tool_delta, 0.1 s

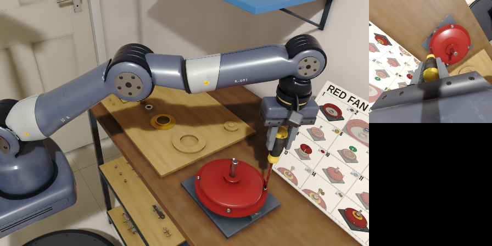R 237 500 565, 0 100 1, -100 0 -8, 31. Base. Camera 715, 2 62 79, 100 -3 0

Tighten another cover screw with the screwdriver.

R499502502500500558490 B500500500
